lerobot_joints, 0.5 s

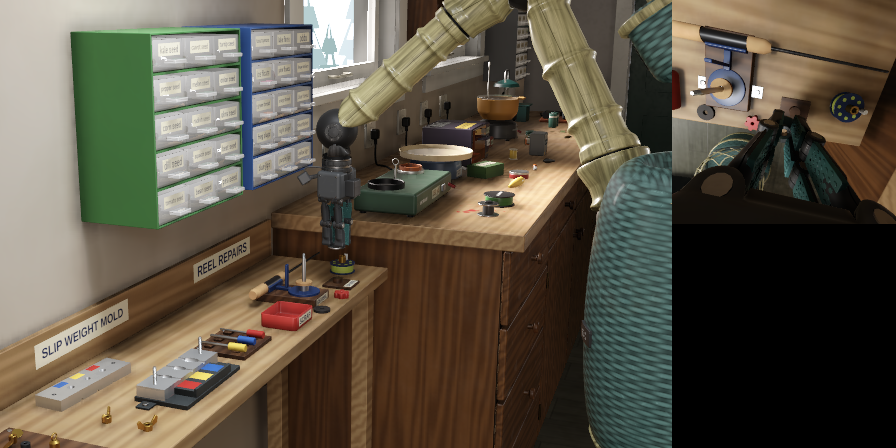R joints 161 20 -15 110 -20 -47 17, 630 -485 114, 0 -2 -100, -42 -91 1, 13. Torso joints 410. Camera 536 1450 606, 5 -97 -23, -100 -5 1
{"j1.pos": 161.2, "j2.pos": 20.4, "j3.pos": -15.2, "j4.pos": 110.1, "j5.pos": -19.9, "j6.pos": -47.2, "j7.pos": 17.1, "grip.pos": 11, "t1.pos": 410.3}

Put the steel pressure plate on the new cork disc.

{"j1.pos": 157.7, "j2.pos": 16.4, "j3.pos": -6.4, "j4.pos": 105.7, "j5.pos": -16.7, "j6.pos": -50.4, "j7.pos": 16.9, "grip.pos": 1, "t1.pos": 410.3}
